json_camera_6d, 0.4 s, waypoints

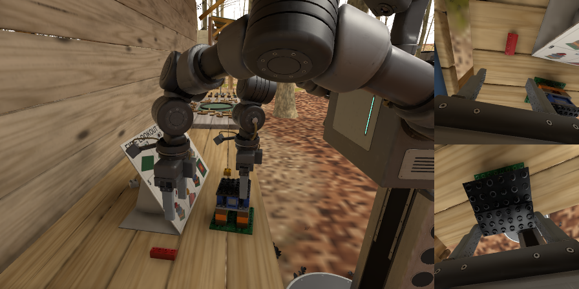R 82 121 704, 0 94 34, 18 -33 92, 95. L -93 136 545, -1 94 34, 18 -33 93, 73. Base. Camera 1237, 1 -94 -34
{"right": {"position": [0.082, 0.121, 0.704], "rotation": [-0.983, -0.065, 0.170, 0.182, -0.334, 0.925], "gripper": 0.095}, "left": {"position": [-0.093, 0.136, 0.545], "rotation": [-0.984, -0.073, 0.164, 0.179, -0.331, 0.926], "gripper": 0.073}, "base": [0.000, 0.000, 0.000]}

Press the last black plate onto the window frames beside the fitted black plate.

{"right": {"position": [0.082, 0.130, 0.709], "rotation": [-0.983, -0.065, 0.169, 0.181, -0.333, 0.925], "gripper": 0.085}, "left": {"position": [-0.094, 0.136, 0.545], "rotation": [-0.984, -0.073, 0.164, 0.179, -0.332, 0.926], "gripper": 0.073}, "base": [0.000, 0.000, 0.000]}
